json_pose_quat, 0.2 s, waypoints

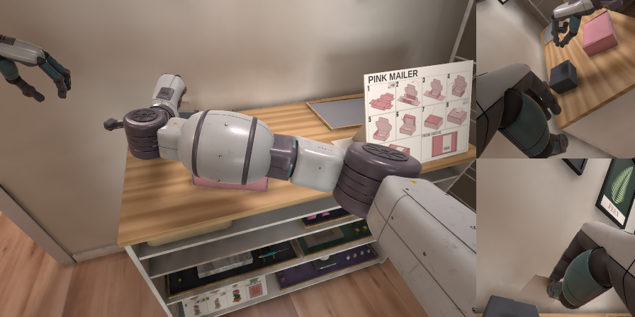R 853 236 185, 77 6 -64, 64 -18 75, 0, tips 22 48 152, 25 64 154, 9 55 79. L 793 571 227, 17 -1 -99, -41 91 -8, 35, tips 21 -30 153, 30 -86 154, 6 -86 154. Base. Head 4 41. Camera 229 8 512, 75 5 -66, 7 -100 0
{"right": {"position": [0.853, 0.236, 0.185], "rotation": [0.248, 0.688, 0.589, 0.344], "gripper": 0.000, "thumb": [0.022, 0.048, 0.152], "index": [0.025, 0.064, 0.154], "middle": [0.009, 0.055, 0.079]}, "left": {"position": [0.793, 0.571, 0.227], "rotation": [0.081, -0.212, 0.974, -0.024], "gripper": 0.035, "thumb": [0.021, -0.030, 0.153], "index": [0.030, -0.086, 0.154], "middle": [0.006, -0.086, 0.154]}, "base": [0.000, 0.000, 0.000], "head": [0.071, 0.715]}

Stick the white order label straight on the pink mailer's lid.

{"right": {"position": [0.812, 0.136, 0.187], "rotation": [0.247, 0.685, 0.594, 0.340], "thumb": [0.023, 0.055, 0.149], "index": [0.026, 0.055, 0.151]}, "left": {"position": [0.793, 0.570, 0.228], "rotation": [0.082, -0.212, 0.974, -0.024], "gripper": 0.036, "thumb": [0.022, -0.030, 0.153]}, "base": [0.000, 0.000, -0.001], "head": [0.087, 0.715]}
